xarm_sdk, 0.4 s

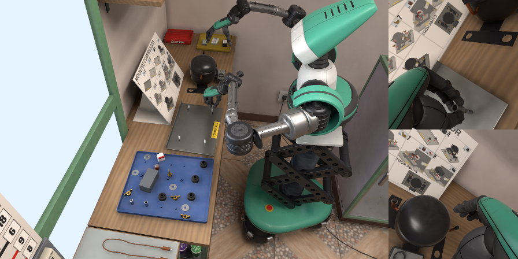R 523 -297 1042, -1 0 -100, 100 0 -1, 96, tips 15 -12 123, 21 106 124, 4 106 125, -13 107 122, -28 104 102. L 480 9 875, -2 3 -100, -92 38 3, 4, tips 16 -35 125, 24 -54 125, 7 -54 125, -10 -42 58, -22 -41 52. Base. Camera 288 1082 1848, 18 -66 -73, -97 -26 0
right.set_servo_cartesian([522.9, -296.5, 1041.6, -179.7, -0.1, 90.0])
right.set_gripper_position(850)
right.move_thumb(15.0, -12.1, 123.0)
right.move_index(21.1, 105.7, 124.2)
right.move_middle(4.0, 106.4, 125.3)
right.move_ring(-12.5, 106.8, 121.6)
right.move_little(-28.2, 104.4, 102.2)
left.set_servo_cartesian([479.6, 9.3, 875.4, 178.4, 1.5, -112.3])
left.set_gripper_position(36)
left.move_thumb(15.8, -35.1, 124.7)
left.move_index(24.3, -54.4, 125.5)
left.move_middle(6.7, -53.9, 125.4)
left.move_ring(-10.4, -41.9, 57.7)
left.move_little(-21.7, -40.9, 52.4)
base.move(0.0, 0.0, 0.0)

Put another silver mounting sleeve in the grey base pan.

right.set_servo_cartesian([522.8, -296.3, 1041.7, -179.7, -0.1, 90.0])
right.move_thumb(14.9, -12.0, 123.1)
right.move_index(21.1, 105.6, 124.2)
right.move_middle(3.9, 106.3, 125.3)
right.move_ring(-12.6, 106.7, 121.6)
right.move_little(-28.2, 104.3, 102.2)
left.set_servo_cartesian([481.0, 9.7, 871.7, 178.4, 1.5, -112.3])
left.set_gripper_position(0)
left.move_thumb(17.0, -43.0, 122.5)
left.move_index(22.9, -49.6, 124.5)
left.move_middle(6.3, -49.7, 123.5)
left.move_ring(-10.1, -41.7, 57.8)
left.move_little(-21.1, -40.1, 53.0)
